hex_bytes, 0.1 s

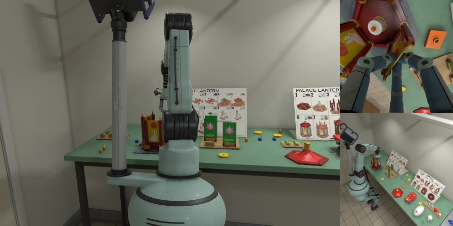R -18 309 1335, -4 100 0, 94 4 34, 0, tips 0 -9 147, 5 5 145, -6 4 146. Base. Camera 1274, -1 21 98, 100 4 0

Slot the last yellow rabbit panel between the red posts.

8017FE81B800800800FC0800800800800800800800800800800800800
